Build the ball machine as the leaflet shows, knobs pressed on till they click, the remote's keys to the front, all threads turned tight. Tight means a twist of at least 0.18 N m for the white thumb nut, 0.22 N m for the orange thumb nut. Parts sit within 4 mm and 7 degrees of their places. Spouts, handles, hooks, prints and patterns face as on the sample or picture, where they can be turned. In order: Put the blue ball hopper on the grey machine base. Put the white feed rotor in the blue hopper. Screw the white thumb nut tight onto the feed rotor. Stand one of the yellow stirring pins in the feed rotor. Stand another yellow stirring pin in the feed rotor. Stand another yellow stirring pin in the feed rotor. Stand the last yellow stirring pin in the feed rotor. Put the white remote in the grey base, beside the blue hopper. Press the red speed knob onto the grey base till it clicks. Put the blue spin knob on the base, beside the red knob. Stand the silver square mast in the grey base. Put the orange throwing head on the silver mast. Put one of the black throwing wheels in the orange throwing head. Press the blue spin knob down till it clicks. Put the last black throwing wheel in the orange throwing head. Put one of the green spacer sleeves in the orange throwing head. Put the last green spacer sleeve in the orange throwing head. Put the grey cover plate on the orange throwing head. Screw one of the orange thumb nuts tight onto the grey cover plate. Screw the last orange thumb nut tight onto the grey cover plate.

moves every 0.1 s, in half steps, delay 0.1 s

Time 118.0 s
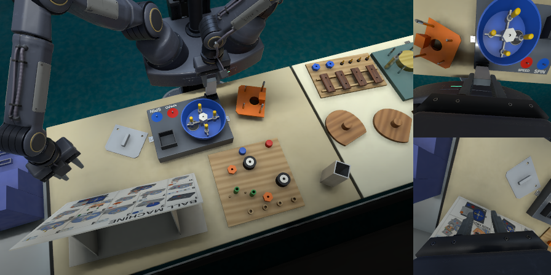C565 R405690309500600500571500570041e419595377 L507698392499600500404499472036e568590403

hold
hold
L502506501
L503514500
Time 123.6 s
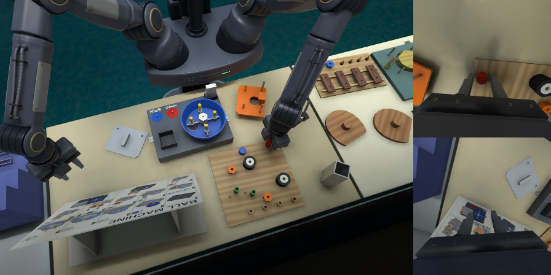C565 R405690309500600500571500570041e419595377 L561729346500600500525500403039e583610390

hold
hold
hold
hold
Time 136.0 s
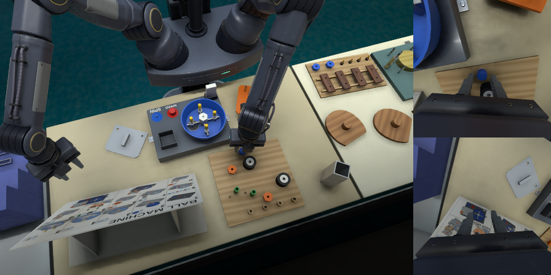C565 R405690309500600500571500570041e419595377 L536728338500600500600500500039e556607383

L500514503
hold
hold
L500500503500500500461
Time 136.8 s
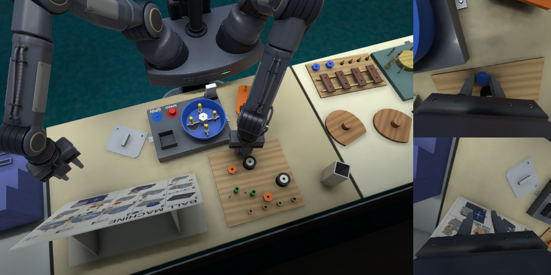C565 R405690309500600500571500570041e419595377 L536729339500600500600500500025e555608382

hold
hold
hold
L499472502
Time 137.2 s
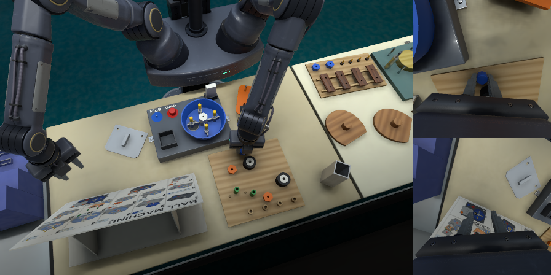C565 R405690309500600500571500570041e419595377 L536729339500600500600500500025e555608382

L498442503
L487416508499498502500
L472406514
L452408521500496500500
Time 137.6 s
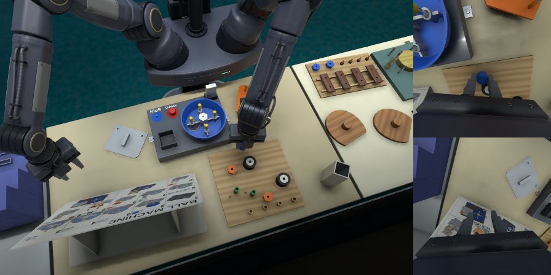C565 R405690309500600500571500570041e419595377 L533713340499600499600501501025e556598390

L436422530501492498500
L419436535500490500500
L413452537502492501500
L409466539502492501500
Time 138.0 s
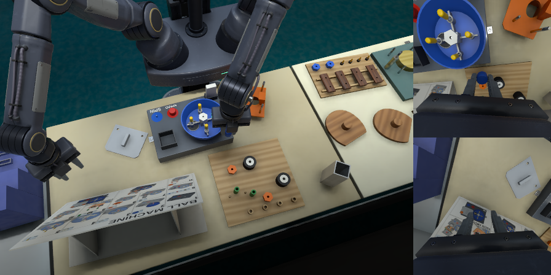C565 R405690309500600500571500570041e419595377 L516699347500600500600500507025e548591399

L405476541500490500500
L401484543500488500500
L398492544500488500500
L401500543500490500500
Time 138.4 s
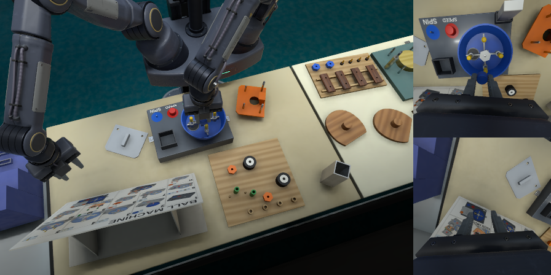C565 R405690309500600500571500570041e419595377 L495696355500600500599500515025e536589402

L401506543499490502500
L405514541499490502500e439516502
L405522541499490502500
L406532540502490501500
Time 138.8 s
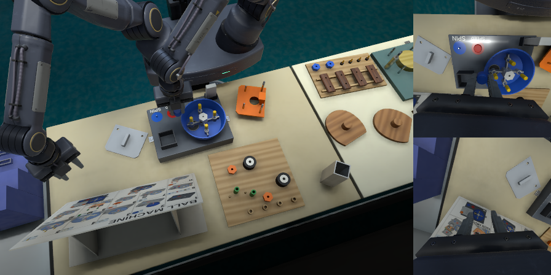C565 R405690309500600500571500570041e419595377 L473699364500600500597500522025e522592404

L413540537502492501500
L429550532499494502500
L452554524499496502500
L476546512
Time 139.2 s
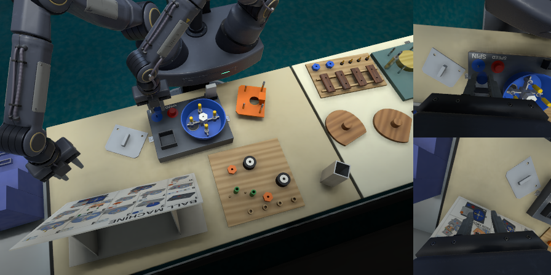C565 R405690309500600500571500570041e419595377 L457711371500600500596500527025e508600404

L495532504
L502514501
hold
hold
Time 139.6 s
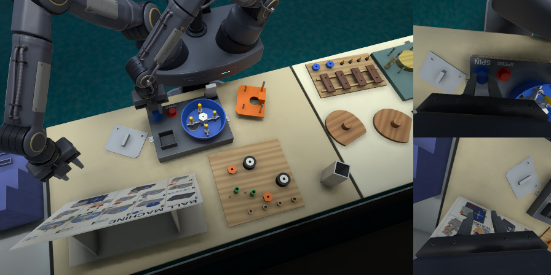C565 R405690309500600500571500570041e419595377 L457714371500600500596500527025e506602403

hold
hold
hold
L500506500498498499500
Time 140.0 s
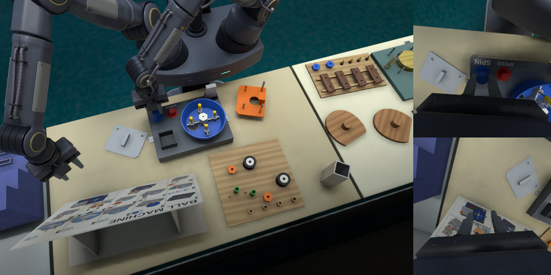C565 R405690309500600500571500570041e419595377 L457714371500600500596500527025e506602403

L500514500
L499518502
L500518503
L500512503
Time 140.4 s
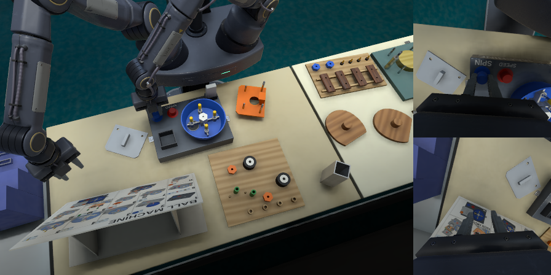C565 R405690309500600500571500570041e419595377 L456717371500600500596500528025e504604402

L502504501
hold
hold
L502502501
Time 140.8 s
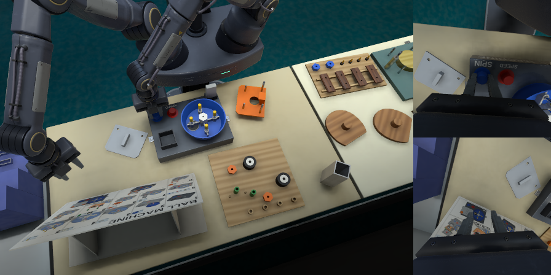C565 R405690309500600500571500570041e419595377 L456718371500600500596500528025e504605402

L500506503
L500512503
L502514501
L502520501
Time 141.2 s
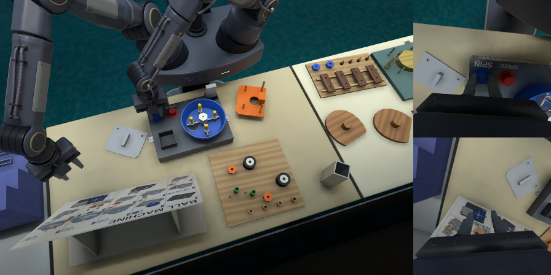C565 R405690309500600500571500570041e419595377 L456719371500600500596500528025e503605402

L502526501
hold
hold
L502516501
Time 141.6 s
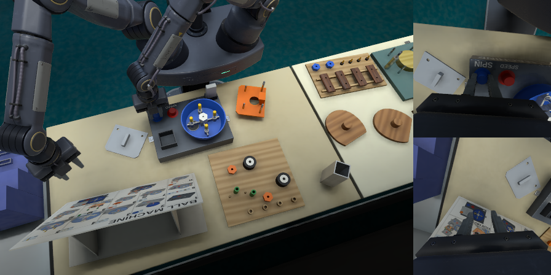C565 R405690309500600500571500570041e419595377 L456719371500600500596500528025e503606401

L503506502
L503500502
L502496501
hold
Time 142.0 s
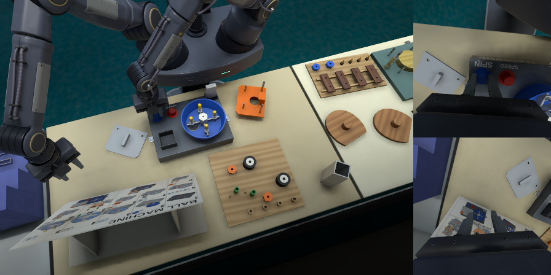C565 R405690309500600500571500570041e419595377 L456719371500600500596500528025e503605402

L500496503499500502500
hold
hold
L502496501
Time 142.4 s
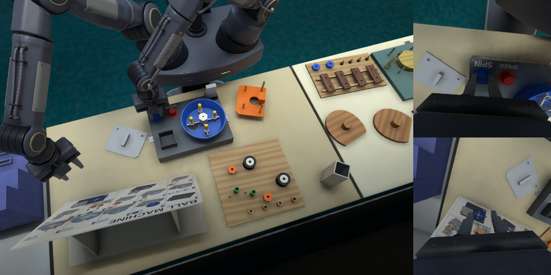C565 R405690309500600500571500570041e419595377 L456719371500600499596500528025e503605402

L502492501
hold
hold
hold
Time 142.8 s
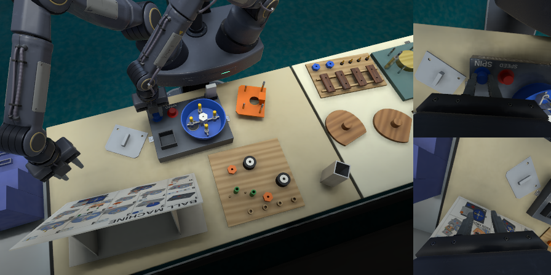C565 R405690309500600500571500570041e419595377 L456718371500600500596500528025e504604402

L500504503
L500508503
L502512501
L502516501
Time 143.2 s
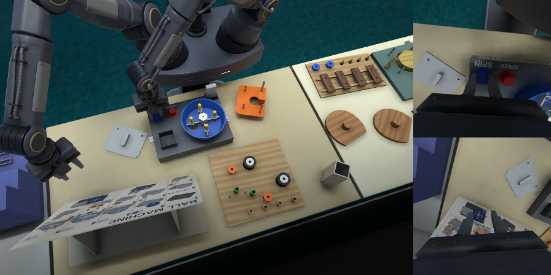C565 R405690309500600500571500570041e419595377 L456719371500600500596500528025e503605402

L502522501
L502528501
L502530501
hold
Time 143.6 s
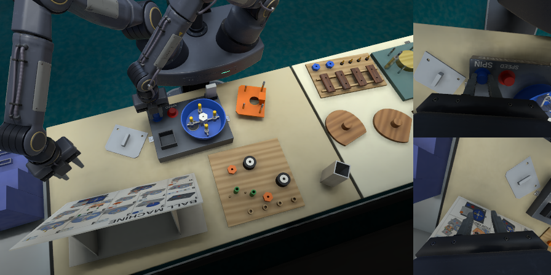C565 R405690309500600500571500570041e419595377 L456719371500600500596500528025e503605402

hold
hold
L502518501
L502506501
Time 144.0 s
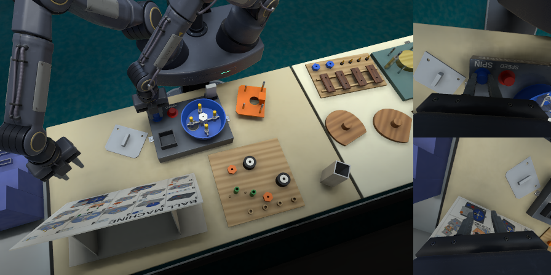C565 R405690309500600500571500570041e419595377 L456719371500600500596500528025e503605402

L502500501
L502496501
hold
hold
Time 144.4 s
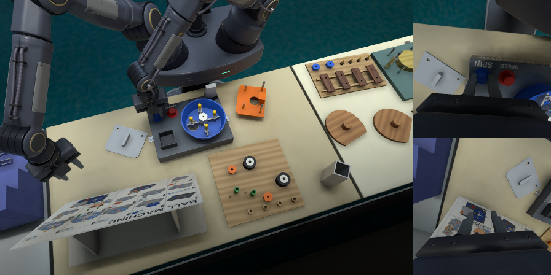C565 R405690309500600500571500570041e419595377 L456719371500600500596500528025e503605402

hold
L502494501
L502492501
hold
